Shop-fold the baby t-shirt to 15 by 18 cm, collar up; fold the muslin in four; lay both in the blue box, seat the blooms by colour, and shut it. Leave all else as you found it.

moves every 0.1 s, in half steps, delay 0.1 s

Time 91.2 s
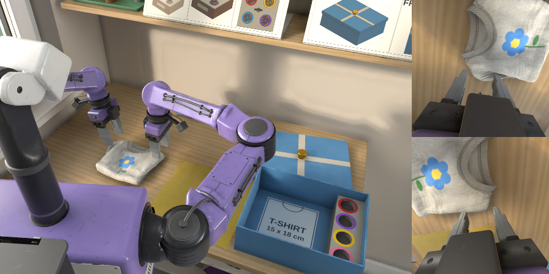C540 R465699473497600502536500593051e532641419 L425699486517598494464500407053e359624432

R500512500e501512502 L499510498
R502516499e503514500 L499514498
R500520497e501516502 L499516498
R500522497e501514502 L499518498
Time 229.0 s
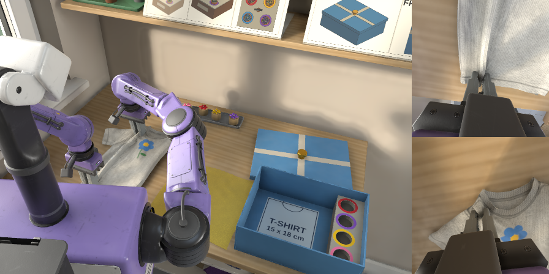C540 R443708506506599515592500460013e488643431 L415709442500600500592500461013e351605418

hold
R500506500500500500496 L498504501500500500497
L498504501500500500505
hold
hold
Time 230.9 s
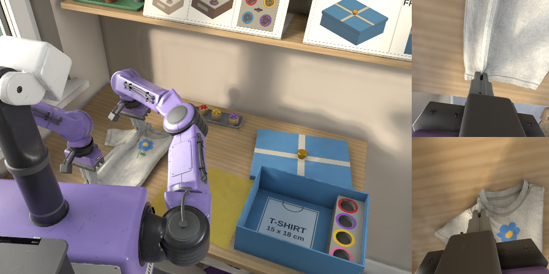C540 R444703506509598516592498460004e489639431 L417703441502600500592498461003e349604416

R513460494502500493500 L512458496496500495500
R515458493504502492500e512478496 L515458493
R518456493504502492500 L519456492498500494500
R522456492505502491500 L521456491498500494500
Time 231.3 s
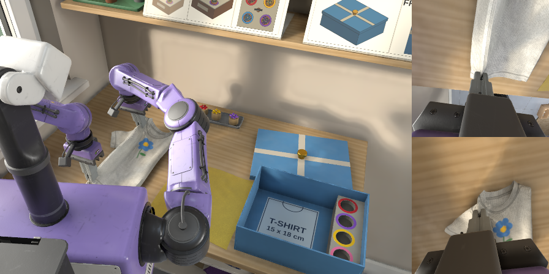C540 R446697505513598517591495460004e491635430 L418697440504600498592496461003e347602414

R524452491507502489500 L524454491498500494500
R527452489507502489500 L527454489497500493500
R528454487508502488500 L528454487497500493500e497496493
R531456488507502489500 L530456486497500493500e498498494
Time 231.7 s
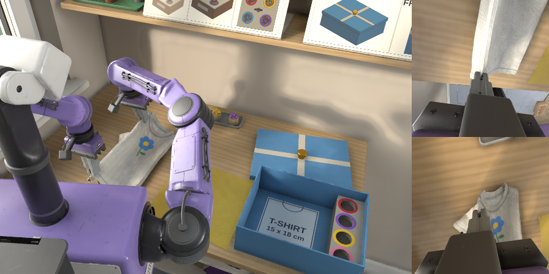C540 R450690504518596520591492459004e494630428 L422690439508600497592492461003e347601412

R533458486507502489500 L531458485497500493500
R534460488507502489500 L533460486497500493500
R537462485506502488500 L536462484497502493500
R539462484507502487500 L540462483497502493500
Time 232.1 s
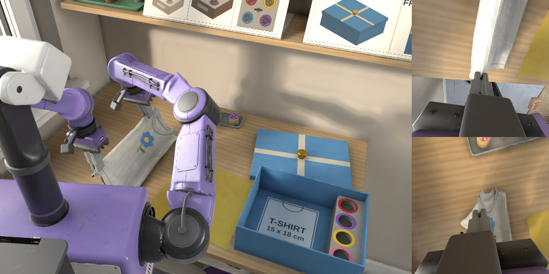C540 R455684502523594524590489457004e497625426 L427684437511599495591488461003e347600411

R542464482507504487500 L542464482497500493500
R545466482506504488500e532472482 L545466482497500493500
R545468482506504488500e532476482 L543470480495500491500
R545472482504504489500 L543474480495500491500
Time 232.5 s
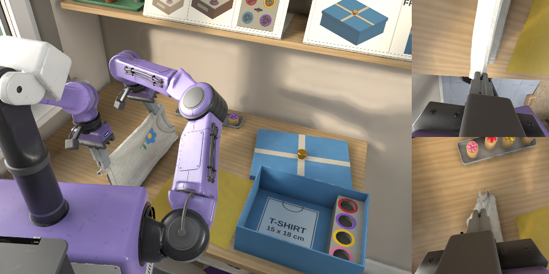C540 R460679500529592526588485456004e500621424 L432679435514599494591485461003e349599411

R543476483504502489500 L542476482497500490500
R542478482504502489500 L542478482497500490500
R542480482504504489500 L542480482497500490500
R542482482502504490500 L542482482
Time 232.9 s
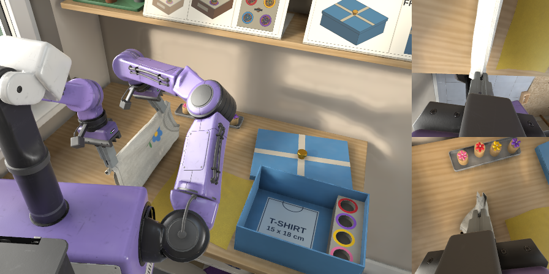C540 R467676497534590528587481454004e505618421 L439676432519598492590480461003e351598411

R541484484504504492500 L542484482497500493500e516502510
R541486484502504493500 L540486483497500493500
R539488484502502493500e527490486 L539488484495500491500
R534492485501502494500e524494488 L534492485495500491500
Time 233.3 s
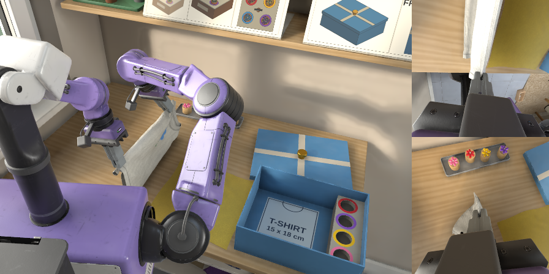C540 R474673494539588529585478452004e509614418 L445673429523597490589475462003e355598412

R530494486501502494500e522496490 L533494486497500493500
R530496489499502496500 L530498486497500493500
R528498487499502496500 L528498487498500494500
R527500489 L524500488498500494500
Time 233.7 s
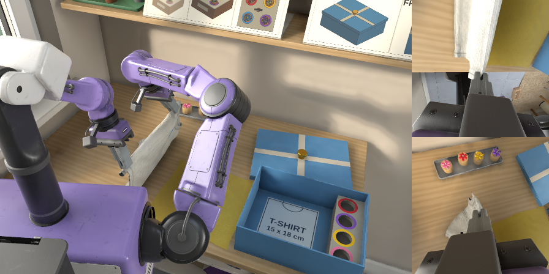C540 R478672492541587529584476451004e513613416 L450672427526596489588471462003e357599413

R521500491 L521500491
R515500493499502498500 L515500493499500496500
hold
R506500498
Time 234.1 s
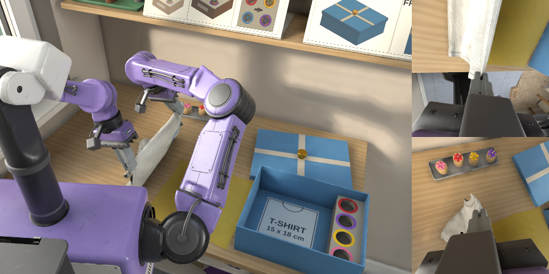C540 R481672491542586528584475451004e514613415 L453672426528595488588470462003e358599413

hold
hold
hold
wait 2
Le514480479
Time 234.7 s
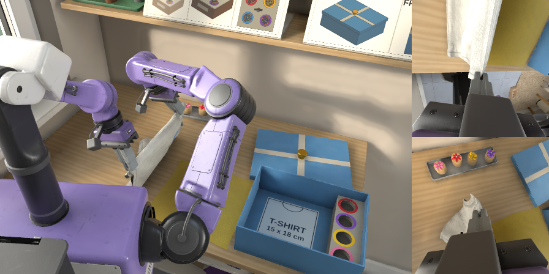C540 R481672491542586528583475451004e515613415 L453672426529595488587469462003e358599413

Le528460452
Le543444429
Le553442416
R500498500 L500498500500500500500e559446411
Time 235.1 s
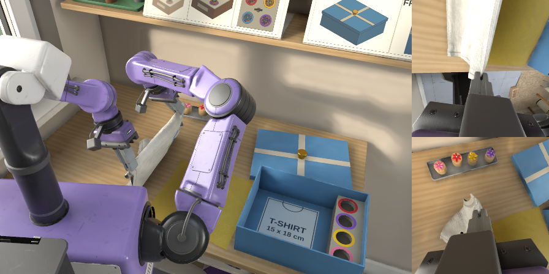C540 R481672491542587527583475451004e515613415 L453673425528595488587469462003e363592405

Le564454407
Le569460408
Le564470417
hold
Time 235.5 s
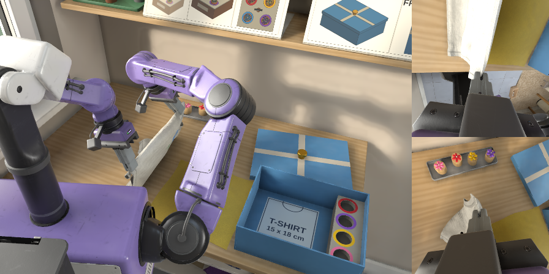C540 R481672491542587527583475451004e515613415 L453672425528595488587469462003e372586392

hold
hold
hold
L500500500
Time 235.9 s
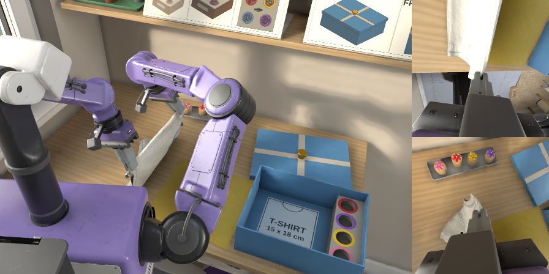C540 R481672491542586528583475451004e515613415 L453672426528595488587469462003e375584388

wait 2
R500502500 L500502500499500498500
R497506500 L498506501499500496500e487504513
R496514501499500498500 L496514501497500493500e475508526
R493520503 L491520502494500487500e463512537
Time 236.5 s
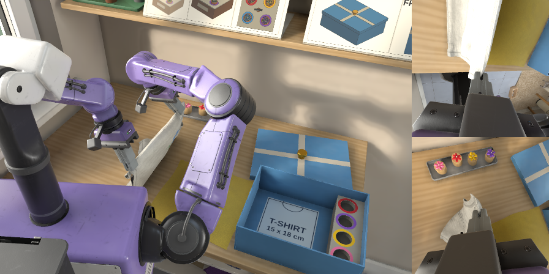C540 R481673491542586527583475451004e514613415 L453673426529595487587468462003e374585389

R488528504497500497500 L490526503493500482500e451516550
R487532506 L487530506492500481500e441524558
R485534504497502500500 L487532506492500481500e441528561
R484532505497502500500 L484532505492500481500
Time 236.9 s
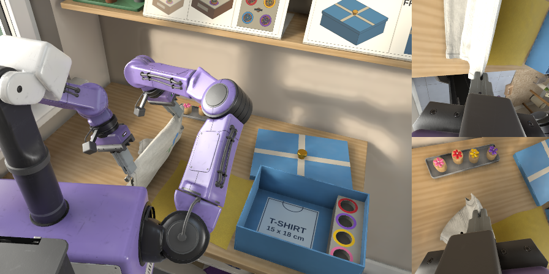C540 R480677492543586527583474451004e513614417 L451677426537592484584460464003e369587395

R484530505 L484532505492500481500
R482530507496500501500 L482530507492500481500
R481530508 L481530508492500481500
R479530509496500501500 L479530509492500481500
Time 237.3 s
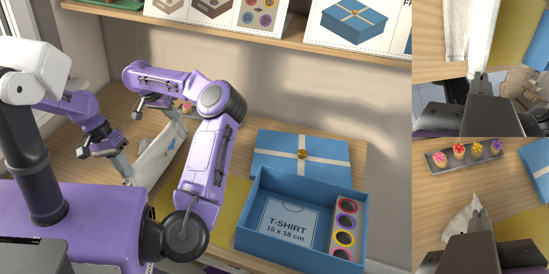C540 R477682493543587525583473451004e510617419 L449682427546586480579449466003e359592404

R479530509496500501500 L479530509492500481500
R479528509e483522517 L479528509493500482500
R479526509497500503500 L478526508492500483500
R481526508 L479524509493500485500
